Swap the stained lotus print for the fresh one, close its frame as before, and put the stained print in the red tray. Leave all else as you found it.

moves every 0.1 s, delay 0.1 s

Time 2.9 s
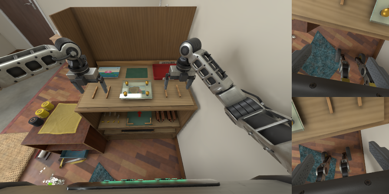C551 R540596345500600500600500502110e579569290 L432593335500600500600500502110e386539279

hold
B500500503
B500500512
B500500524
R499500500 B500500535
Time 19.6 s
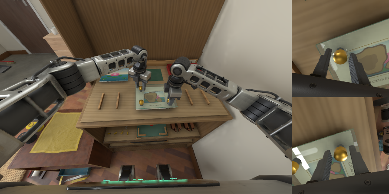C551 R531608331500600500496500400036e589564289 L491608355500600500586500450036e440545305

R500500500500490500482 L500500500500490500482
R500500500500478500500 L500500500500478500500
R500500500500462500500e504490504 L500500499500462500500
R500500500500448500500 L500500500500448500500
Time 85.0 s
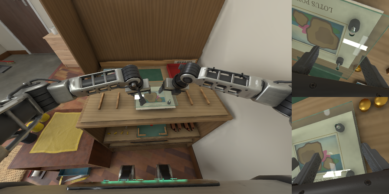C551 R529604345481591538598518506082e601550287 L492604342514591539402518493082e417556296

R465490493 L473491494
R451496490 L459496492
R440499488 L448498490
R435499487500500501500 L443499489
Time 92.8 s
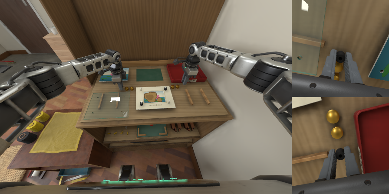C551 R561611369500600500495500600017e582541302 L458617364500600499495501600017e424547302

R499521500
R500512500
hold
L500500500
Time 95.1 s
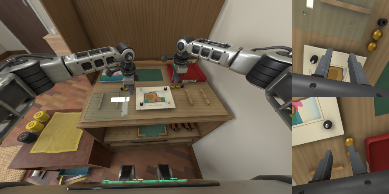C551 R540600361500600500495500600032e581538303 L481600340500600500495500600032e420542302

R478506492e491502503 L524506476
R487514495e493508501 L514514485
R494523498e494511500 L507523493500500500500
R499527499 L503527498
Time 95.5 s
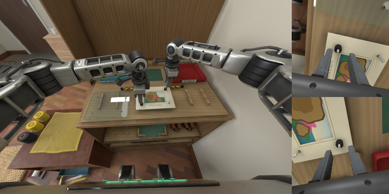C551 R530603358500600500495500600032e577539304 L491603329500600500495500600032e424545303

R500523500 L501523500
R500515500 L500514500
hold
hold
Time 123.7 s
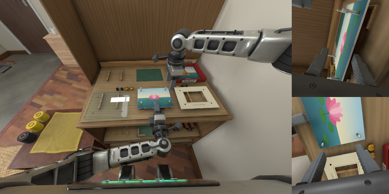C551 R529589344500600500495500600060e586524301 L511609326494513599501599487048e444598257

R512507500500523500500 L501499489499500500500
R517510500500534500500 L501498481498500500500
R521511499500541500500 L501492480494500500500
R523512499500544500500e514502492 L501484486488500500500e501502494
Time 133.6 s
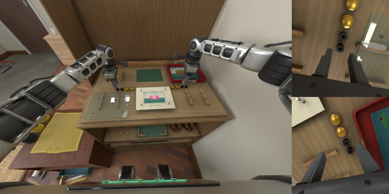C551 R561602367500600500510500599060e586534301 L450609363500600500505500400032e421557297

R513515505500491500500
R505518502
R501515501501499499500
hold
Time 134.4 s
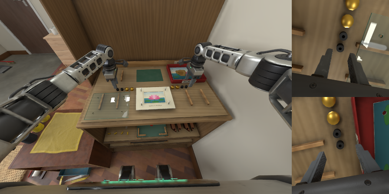C551 R568609370500600500494500600060e584539301 L450609363500600500505500400032e421557297

hold
hold
hold
R500504500 L500504500
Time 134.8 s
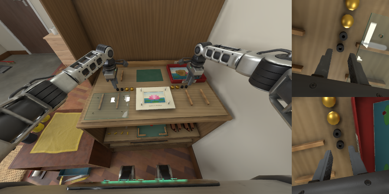C551 R568609370500600500494500600032e584538301 L450609363500600500505500400032e421557297

R500510500 L500510500
R499517500 L500516500
R499520500 L500520500
R500519499e495507502 L501519500
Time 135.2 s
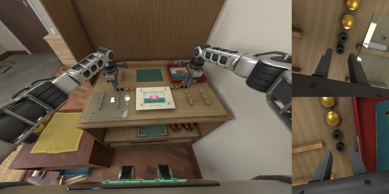C551 R568613370500600500494500600032e582541302 L450613363500600500506500400032e422558297

R500515500 L501515500
R500509500 L500509500
hold
R501500500
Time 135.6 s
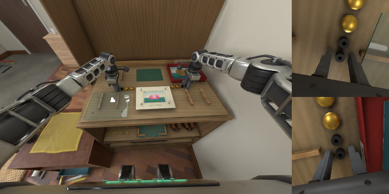C551 R568619370500600499494501600032e580542302 L451619363500600500505500400032e423560296

hold
hold
R500500500500500500481 L500500500500500500481
hold
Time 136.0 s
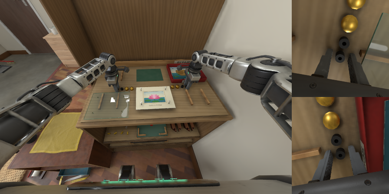C551 R568619370500600500494500600032e580542302 L451619363500600500505500400032e423560296

hold
hold
R500495500 L500495500
R500486500 L500486500
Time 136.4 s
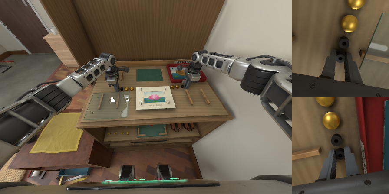C551 R568619370500600500494500600017e580542302 L451619363500600500505500400017e423560296

R500474500 L500473500
R499463500 L501463500
R496462499 L504463497
R491470497 L509470492
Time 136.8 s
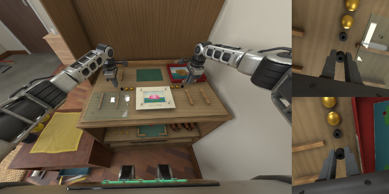C551 R568606370500600500494500600017e584537301 L451606363500600500505500400017e421557297

R484481494 L517481485
R476490492e501491500 L526490478
R468496490e496492503 L535496471
R462499488 L541499466e505510497
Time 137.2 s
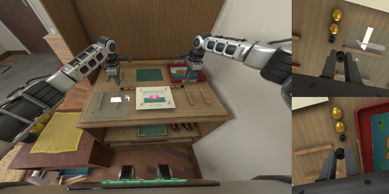C551 R560599367500600500495500600017e586532301 L459599356500600500505500400017e420557297

R459499487 L544500464e505503500
R458500487 L545501462e505497503
R459500487 L544500463e508493506
R461501487 L542500465e512495506
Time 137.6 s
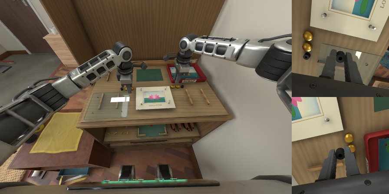C551 R542599362500600500494500600017e583530303 L478599340500600500505500400017e422559297

R468500490 L535499471e514496506
R477500493 L525500479e510494505
R486500496 L515500488e505493504
hold
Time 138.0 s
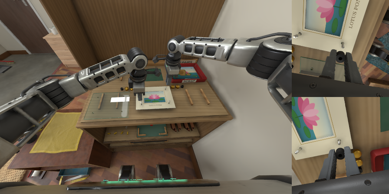C551 R530599358500600500494500600017e577530305 L491599329500600500505500400017e426557299

hold
hold
hold
R501509500 L500509500
R501517500 L499517500
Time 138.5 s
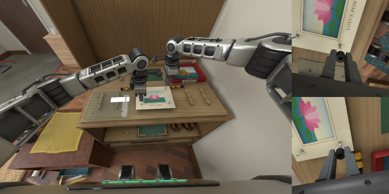C551 R529599358500600500494500600017e577530305 L492599328500600500505500400017e427556300

R501518500 L499518500
R500513500 L500514500
R500513499 L500513500
R500514500 L500514500
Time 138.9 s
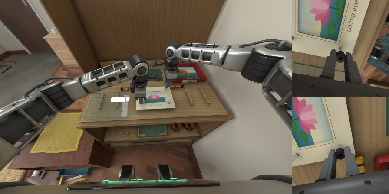C551 R530606357500600499494501600017e576534305 L492606328500600500505500400017e427559298

R500515500 L500515500
R500513500 L500513500
R500508500 L500508500
hold
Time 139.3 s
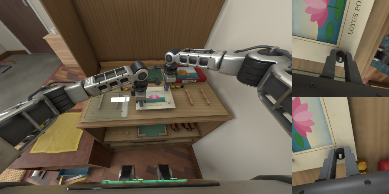C551 R530612357500600500494500600017e575537305 L492612328500600500505500400017e427561297

hold
hold
R500500500500500500515 L500500500500500500515
hold
hold
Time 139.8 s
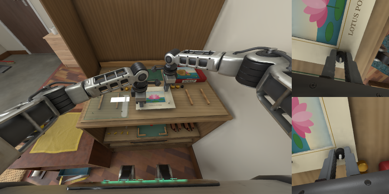C551 R530612357500600500494500600028e575538305 L492612328500600500505500400017e427561297

hold
R500494500 L500494500
R500484500 L500484500
R501476501 L499476501
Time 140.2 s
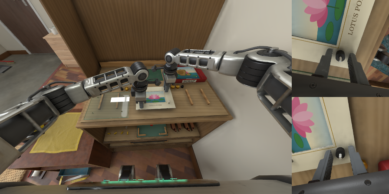C551 R530611357500600500494500600032e575537305 L492611328500600500505500400032e427561297

R503475501 L497474503
R508480503 L491480509
R514488506 L484489517
R523495509 L475495527
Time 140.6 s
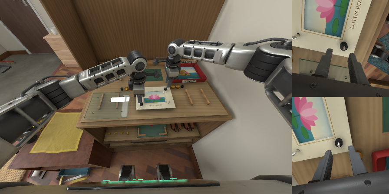C551 R532601358500600500494500600032e577533305 L489601331500600500505500400032e426557299

R532499512e511498496 L466499536
R537501514e511498495 L460500542
R538500515e509500496 L458500543
R537500515e506501497 L459500542
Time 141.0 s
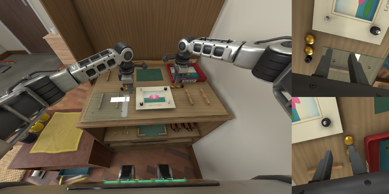C551 R546601364500600500494500600032e582532303 L475601347500600499505499400032e421553299

R535501514e504501497 L461501540
R528504511 L469504533
R519510507 L480509521
R510515504 L490515511
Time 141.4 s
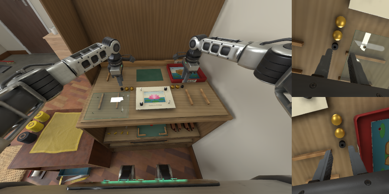C551 R559602369500600499494501600032e583533302 L460602362501600499505499400032e421549301

R504518502 L496518505
R500516500 L500516501
hold
L500502500
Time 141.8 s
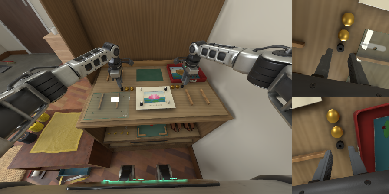C551 R561608369500600499494501600032e582537302 L458608364500600500505500400032e423550301

hold
L500500500
R500504500 L500503500
R501510500 L500510500
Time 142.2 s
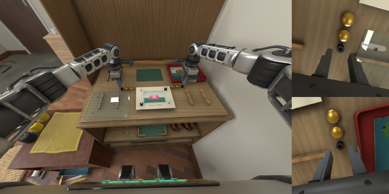C551 R561608369500600500494500600032e582537302 L458608364500600500505500400032e423551301

R500517500 L500517500
R500520500 L499521500
R500519499 L499519499
R501515500 L500515499
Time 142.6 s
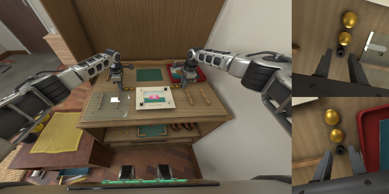C551 R561616369500600499494501600032e580540303 L458616364500600500505500400032e425553300

R500509500 L501509500
hold
hold
hold
R501500500500500500481 L500500500500500500481
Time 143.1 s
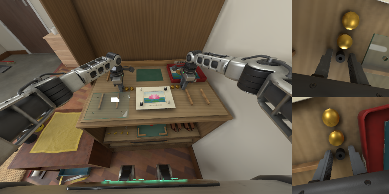C551 R561619369500600500494500600032e578543303 L458619364500600500505500400032e426555300

hold
R500500500
hold
R500499500 L500498500
R500489500 L500489500
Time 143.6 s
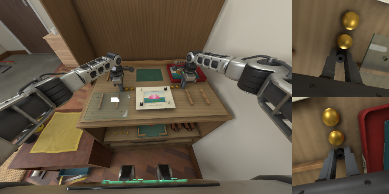C551 R561619369500600500494500600017e579543303 L458619364500600500505500400017e426555300

R500477500 L500477500
R499465499 L501465500
R497460497e513476498 L503460499e493481505
R493466491e515476495 L508466498
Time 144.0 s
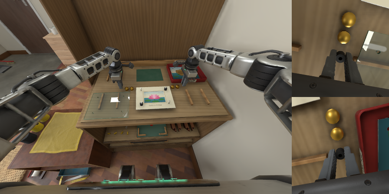C551 R561610369500600500494500600017e582538302 L458610364500600500505500400017e424552300

R487477482 L514477496
R478488471 L525488494
R470495461 L533495491
R464499454 L539499490
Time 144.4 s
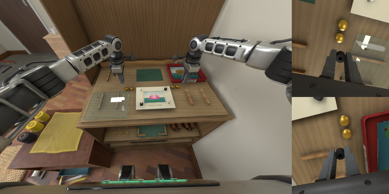C551 R555599362500600500494500600017e589530299 L464599362500600500505500400017e424547302

R462500451 L541500490
R462501451e505496497 L541500490
R465501454 L538501490
R472500464 L530501492
